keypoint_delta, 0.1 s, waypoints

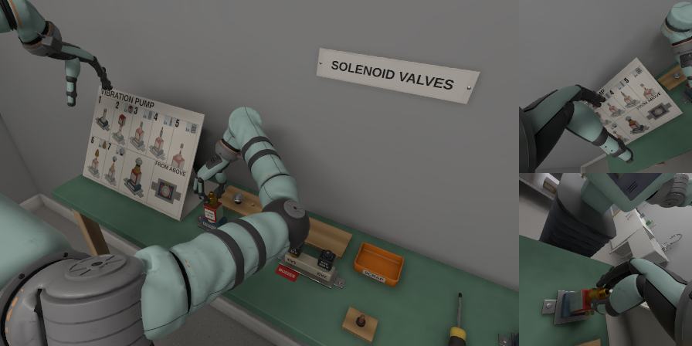R -116 513 615, 0 100 0, -93 0 -37, 20, tips 13 21 105, 21 52 105, 5 54 106. L -354 248 633, 0 100 0, -34 0 -94, 81, tips 13 10 103, 18 -89 104, 3 -90 105. Base. Camera 617, 1 58 81, 100 -1 0

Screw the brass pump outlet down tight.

R500501500487499485513499514t500505499i499499499m500496498 L500500499499501502500500502 B500500500
